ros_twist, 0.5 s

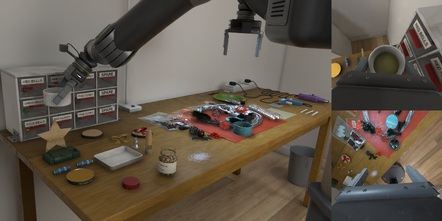R 596 81 345, 0 0 -100, 0 -100 0, 110. L 412 732 176, -29 60 -75, 90 44 0, 89. Camera -552 352 440, 96 0 -29, 2 -100 6

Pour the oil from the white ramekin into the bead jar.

right_twist: {linear: {x: 0.000, y: 0.000, z: 0.000}, angular: {x: 0.00, y: 0.00, z: 0.00}}
right_gripper: {position: 0.110}
left_twist: {linear: {x: -0.061, y: -0.144, z: -0.008}, angular: {x: -0.10, y: -0.03, z: -0.38}}
left_gripper: {position: 0.079}
